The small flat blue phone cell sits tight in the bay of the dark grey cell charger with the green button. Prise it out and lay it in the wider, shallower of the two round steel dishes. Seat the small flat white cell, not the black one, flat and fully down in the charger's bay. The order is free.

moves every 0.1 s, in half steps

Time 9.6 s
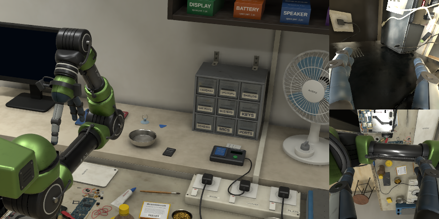C525 R440652541500600500526500597126t500425646i512574647m488574647e459673593 L343779633522554581486584448126t500575645i512426647m488426647e313776525

R499500497
hold
hold
R498498499 L499498497
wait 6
R499496497 L500494500
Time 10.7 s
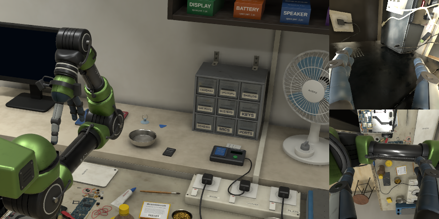C525 R439651541500600500526500597126t500425646i512574647m488574647e458673593 L343779633522554581486584448126t500575645i512426647m488426647e313776525

R499484497e500488500 L500484500e500486500
R499468497e500470500 L500468500e500468500
R499452497e500454500 L498452499e500452500
R499440497e500442500 L498438499e501448506
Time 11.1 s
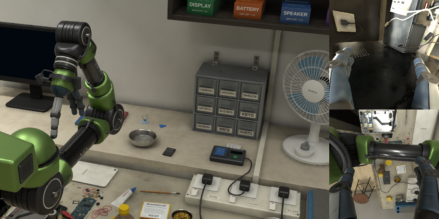C525 R440646541500600500526500597126t500425646i512574647m488574647e459668593 L343773633522554581486584448126t500575645i512426647m488426647e313772525

R498434499e498438499 L498434499e502448508
R498438499e498442499 L500438500e501448506
R498444499e499448502 L500444500e501448503
R499450497e500452500 L501448498e500448500
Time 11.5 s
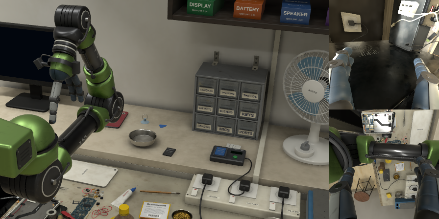C525 R439635541500600500526500597126t500425646i512574647m488574647e458657593 L343762633522554581486584448126t500575645i512426647m488426647e314763526

R499448497e500450500 L499446497e500448500
R499448497e500450500 L499446497e500448500
R499448497e500450500 L498448499e500448500
R498450499e500452500 L498450499e500448500
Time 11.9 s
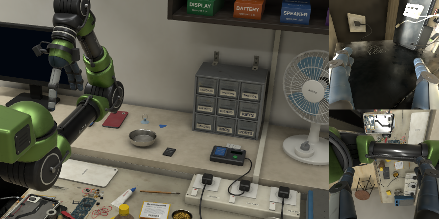C525 R440626541500600500526500597126t500425646i512574647m488574647e459648593 L343753633522554581486584448126t500575645i512426647m488426647e314754526

R498452499e499456502 L500454500e499448497
R498462499e499464502 L500462500e497448493
R499476497 L500476500
R499490497
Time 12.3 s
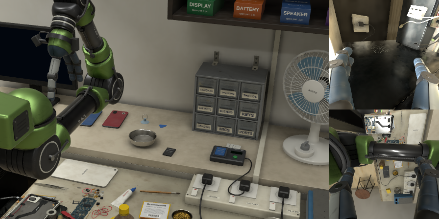C525 R439620541500600500526500597126t500425646i512574647m488574647e458642593 L343748633522554581486584448126t500575645i512426647m488426647e313746525

hold
L499498497
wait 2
R509502501497494498500t500506500i500494500m500494500
R521506508495490494500t500512500i500488500m500488500
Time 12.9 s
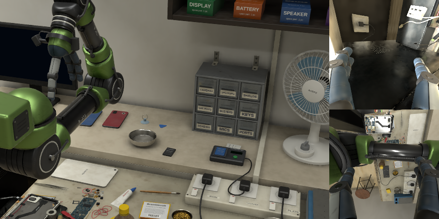C525 R440620541500600499525500597126t500427646i512572647m488572647e459642593 L343747633522554581486584448126t500575645i512426647m488426647e313745525

R537514516490482490500t500511500i500489500m500489500
R552520524484476489500t500511499i500490499m500490499
R564526527479470488500t500511499i500489499m500489499
R573530531476466486500t500511500i500489500m500489500
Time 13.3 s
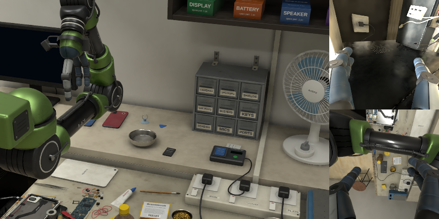C525 R448624545506599491513508599098t500442645i512557647m488557647e458650594 L343748633522554581486584448126t500575645i512426647m488426647e313745525

R578532532474464485500t500512500i500488500m500488500
R582534533473464483500t500513496i500487496m500487496
R584536537474464485500t500512492i500488492m500488492
R587538539473462486500t500513485i500486485m500486485
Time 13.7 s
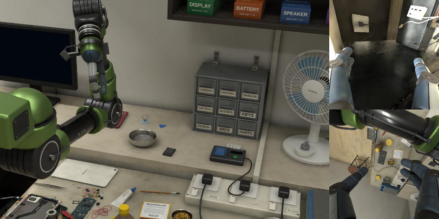C525 R463630550517596478493524597065t500458642i512540643m488540643e457665593 L343747633522554581486584448126t500575645i512426647m488426647e313745525

R592538542473462486500t500512488i500489488m500489488
R595540546475462487500t500511492i500490492m500490492
R600542552477460487500t500510497i500491497m500491497
R601546558478460490500t500506497i500495498m500495498
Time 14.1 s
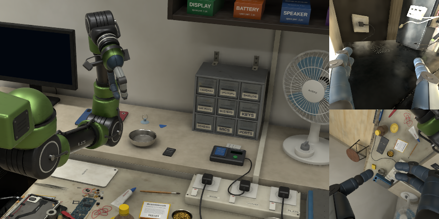C525 R479637558529590468474540588037t500472630i512527631m488527631e458679590 L343747633522554581486584448126t500575645i512426647m488426647e313745525

R602548563481460492500t500503500i500497500m500497500
R603550566483460493500t500505498i500497499m500497499
R602552571488460496500t500512495i500492497m500492497
R598556573491462499500t500503499i500498500m500498500
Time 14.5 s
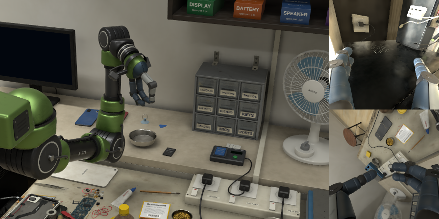C525 R498645569540585466456550575025t500480627i512521629m488521629e460690584 L343747633522554581486584448126t500575645i512426647m488426647e313745525

R594558575495464504500t500497503i500501502m500501502
R591562575497466505500i500503502m500503502
R588564576499468509500t500496502
R587568578501468513500
